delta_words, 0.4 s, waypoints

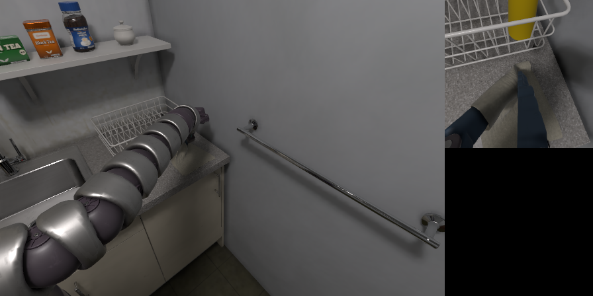R -190 646 873, -23 80 55, 83 -14 54, 2. Camera 1594, 0 61 79, 100 0 0

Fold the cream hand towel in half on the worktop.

R right 2 down 5 tipnear 4 ccw 4 tipleft 5 close 2
